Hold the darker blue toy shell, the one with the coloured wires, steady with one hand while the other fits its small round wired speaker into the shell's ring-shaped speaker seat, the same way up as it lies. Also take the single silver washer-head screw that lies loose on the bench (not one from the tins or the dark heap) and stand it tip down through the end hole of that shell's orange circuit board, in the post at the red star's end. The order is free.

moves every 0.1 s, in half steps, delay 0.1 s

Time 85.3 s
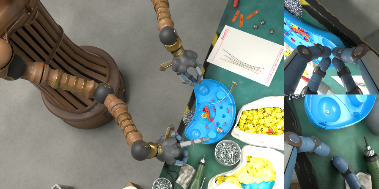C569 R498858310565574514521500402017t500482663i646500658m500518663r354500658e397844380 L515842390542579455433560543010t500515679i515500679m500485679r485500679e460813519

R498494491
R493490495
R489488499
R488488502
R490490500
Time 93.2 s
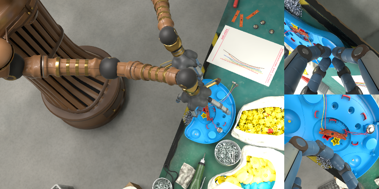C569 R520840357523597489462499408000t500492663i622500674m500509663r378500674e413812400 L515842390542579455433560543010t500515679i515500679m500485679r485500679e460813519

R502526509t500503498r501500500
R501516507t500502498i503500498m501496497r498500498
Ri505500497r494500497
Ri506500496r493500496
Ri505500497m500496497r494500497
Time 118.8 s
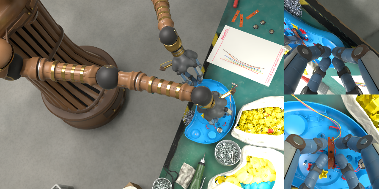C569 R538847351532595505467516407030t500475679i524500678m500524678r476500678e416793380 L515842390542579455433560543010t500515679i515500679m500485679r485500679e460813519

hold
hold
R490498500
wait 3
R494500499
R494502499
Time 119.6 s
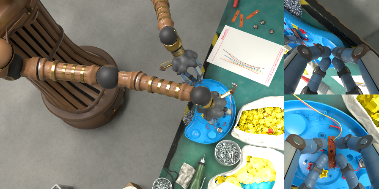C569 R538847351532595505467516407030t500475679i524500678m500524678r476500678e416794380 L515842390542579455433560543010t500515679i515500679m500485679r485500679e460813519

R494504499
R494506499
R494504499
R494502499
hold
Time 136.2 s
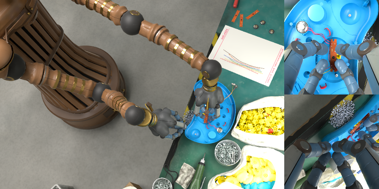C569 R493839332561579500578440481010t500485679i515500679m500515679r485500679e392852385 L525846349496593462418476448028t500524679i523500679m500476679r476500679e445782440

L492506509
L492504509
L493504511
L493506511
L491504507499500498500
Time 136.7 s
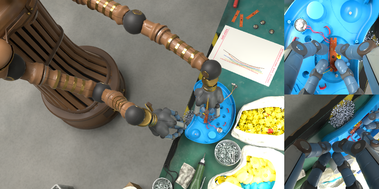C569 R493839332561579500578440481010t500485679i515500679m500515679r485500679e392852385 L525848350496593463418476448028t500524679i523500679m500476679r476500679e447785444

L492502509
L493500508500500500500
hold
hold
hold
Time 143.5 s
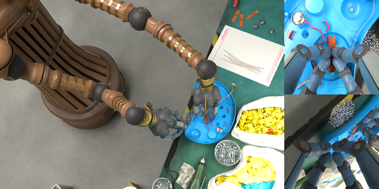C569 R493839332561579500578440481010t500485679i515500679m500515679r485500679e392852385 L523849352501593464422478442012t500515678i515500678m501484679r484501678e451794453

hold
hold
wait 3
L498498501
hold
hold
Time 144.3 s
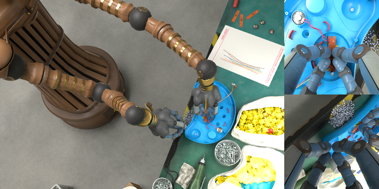C569 R493839332561579500578440481010t500485679i515500679m500515679r485500679e392852385 L524849351501593464422478441012t500515678i515500678m501484679r484501678e451794453

hold
L497498505
hold
L498498507
hold
L497496505
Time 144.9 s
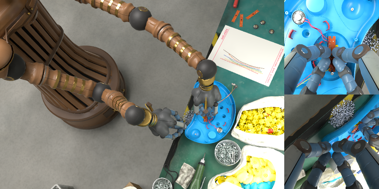C569 R493839332561579500578440481010t500485679i515500679m500515679r485500679e392852385 L524849352501593464422478441012t500515678i515500678m501484679r484501678e452794454

L495496507e501488494
L497498505e499488493
hold
hold
R498496501
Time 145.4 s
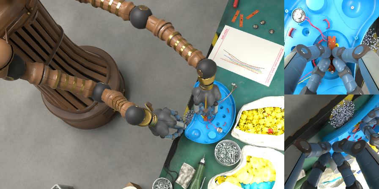C569 R493840332561579500578440481010t500485679i515500679m500515679r485500679e392852385 L524849353501593464422478441012t500515678i515500678m501484679r484501678e452794455

hold
hold
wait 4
L495498504
L497498505
L498498507
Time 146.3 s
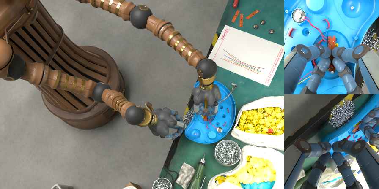C569 R493839332561579500578440481010t500485679i515500679m500515679r485500679e392852385 L524849353501593464422478441011t500515678i515500678m501484679r484501678e453794455

hold
L497498505
hold
hold
hold
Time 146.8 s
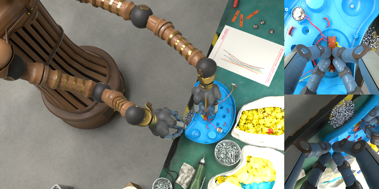C569 R493839332561579500578440481010t500485679i515500679m500515679r485500679e392852385 L524849353501593464422478441011t500515678i515500678m501484679r484501678e453794456

hold
Li501500500r500499500
Lt500503500i503500500m499499499r498499500
Lt500505501i505500501m499496500r496499501
Lt500506501i506500502m499495501r495499501
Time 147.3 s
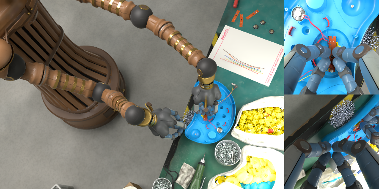C569 R493839332561579500578440481010t500485679i515500679m500515679r485500679e392852385 L524849353501593464422478441013t500516678i516500677m500483678r483500678e453794456

Li504500501m500496501
Lr498500500
L496496501
hold
hold
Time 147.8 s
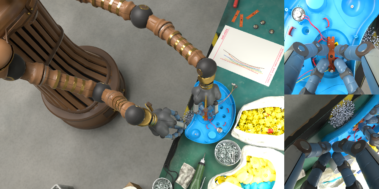C569 R493839332561579500578440481010t500485679i515500679m500515679r485500679e392852385 L524849353501593464422478441023t500521679i521500679m500479679r479500679e453794456

hold
L497496502
L497494502t500502500i503500500m500497500r497500500
L497492502t500503500m500496500r496500500
L497492502t500503500i503500500m500497500
L497492502
L497490502
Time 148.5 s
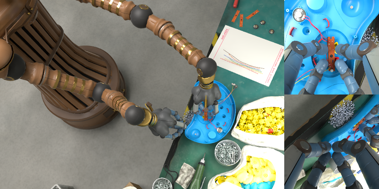C569 R493839332561579500578440481010t500485679i515500679m500515679r485500679e392852385 L524848353501593464422478441029t500524679i524500679m500476679r476500679e453794456

L497486502
L497484502
L497484502
L497484502
L497484502
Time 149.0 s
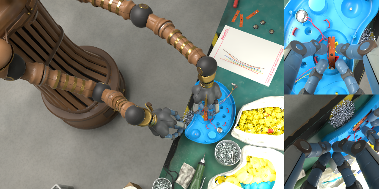C569 R493839332561579500578440481010t500485679i515500679m500515679r485500679e392852385 L524844353501593464422478441030t500525679i525500679m500476679r475500679e453792456

L496486501
hold
hold
hold
R496496501500498500500 L494490512
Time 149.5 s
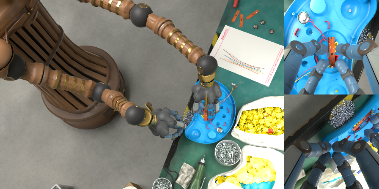C569 R493839332561579500578440481010t500485679i515500679m500515679r485500679e392852385 L524843353501593464422478441030t500525679i525500679m500476679r475500679e453791455

R493492501500496500500 L492480522
R488488502499492498500 L489472532502502499500
R487486503500490500500t500497500i503500500m500503500r497500500 L486472537502506496500t500503500i503500500m500497500r498500500
R486488501500492500500t500491500i509500500m500508500r491500500 L486478537503512490500t500508500i508500500m500492500r492500500
R487488500500492500500t500486500i514500500m500513500r486500500 L487486536503518485500t500513500i513500500m500487500r487500500
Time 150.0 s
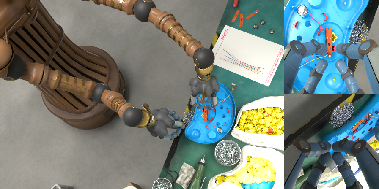C569 R490837332561579504578440486013t500484678i516500679m500516679r484500679e392851384 L522837360503594465420481443033t500526679i526500679m500474679r474500679e457793464

R487488500500490500500t500484500i517500500m500517500r483500500 L489492532503524482500t500512500i512500500m500488500r488500500
R486486498500490500500t500483500i518500500m500518500r482500500 L488496530505526481500r492500500
R486486498500492500500 L487498528505526481500m500496500e510508538
R487486500500492500500 L487498528505528481500
R486488501500490500500 L488496530504528479500
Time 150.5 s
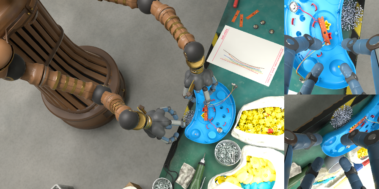C569 R487834332561579509579439493059t500460678i539500678m500539679r461500678e393850381 L519836369514593467406502466060t500540679i539500679m500461679r461500679e461799481

R487486500500492500500 L490498529504526479500
R491478495499494498500e487502449 L490500526506522482500
R493482495499494498500e465514408 L490498523504520486500
R486500498501492502500e455520405 L491498520503520485500
R487504503504492502500e467512437 L492498525503522482500
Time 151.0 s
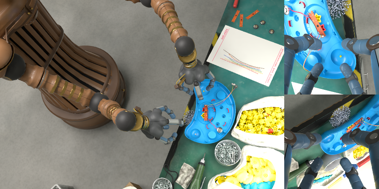C569 R484831332560579512580440500060t500460678i540500678m500540679r460500678e387852366 L517836376523591466403520488060t500540679i539500679m500461679r461500679e462802492

R491498502e485504468 L490498529505524481500
R495496504502496499500e494500487 L488498530505526478500
L488498530505526478500
L488498530505526481500
L490498529505528481500
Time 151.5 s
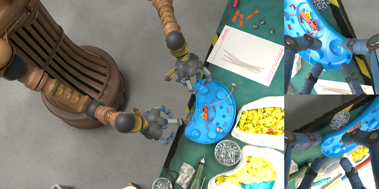C569 R483830332559579515580440501060t500460678i540500678m500540679r460500678e385853361 L515835383532588464408538510060t500540679i539500679m500461679r461500679e463804502

L490498529504528479500e497506548
L489498532504526479500
L489498532505524481500
L490500526503522482500
L493498521503520485500
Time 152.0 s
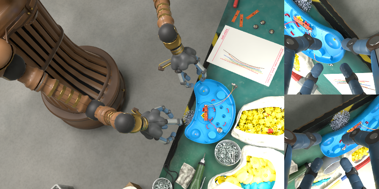C569 R483831332560579515580440501060t500460678i540500678m500540679r460500678e385853361 L512835392540581458425556535060t500540679i539500679m500461679r461500679e461807519

L492498516503516488500
L494498512503510490500
L496498508501506494500
hold
hold
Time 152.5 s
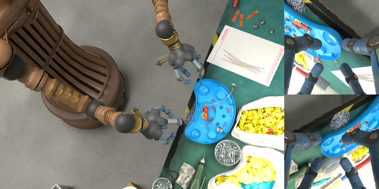C569 R483831332559579515580440501060t500460678i540500678m500540679r460500678e385853361 L512835395543579456433560543060t500540679i539500679m500461679r461500679e460807524

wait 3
R497498500 L499498498
hold
L499498498
hold
hold
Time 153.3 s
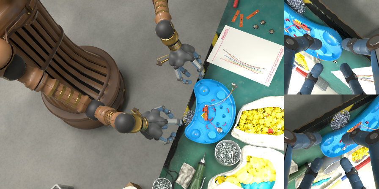C569 R483831332559579515580440501060t500460678i540500678m500540679r460500678e385853361 L512835394542579456432560543060t500540679i539500679m500461679r461500679e460807523

hold
hold
hold
hold
hold
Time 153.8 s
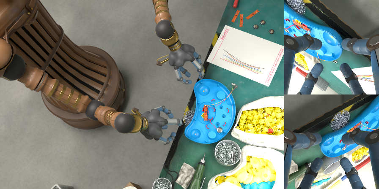C569 R483831332559579515580440501060t500460678i540500678m500540679r460500678e385853361 L512835394542579456432560543060t500540679i539500679m500461679r461500679e460807523

done
